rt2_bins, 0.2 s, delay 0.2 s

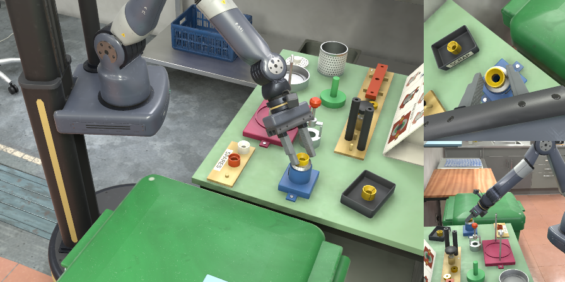R 549 -315 941, 40 -53 -75, -80 -60 0, 42. Base. Camera 387 -1291 1768, -4 78 -63, 100 6 0

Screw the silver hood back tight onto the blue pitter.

0 127 132 139 128 128 128 65 128 128 128
